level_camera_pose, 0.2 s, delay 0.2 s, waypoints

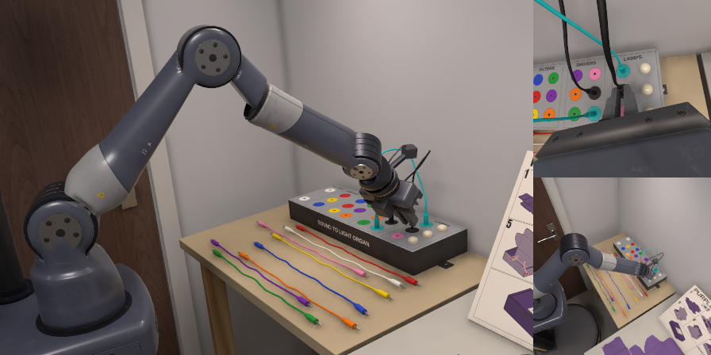R 248 470 1104, 46 78 42, 68 -1 -73, 9. Base. Camera 554, -3 30 95, 99 11 0
R562617526546578542568499427009 B500500500

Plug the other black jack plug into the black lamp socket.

R562619526545579543569500427000 B499500500
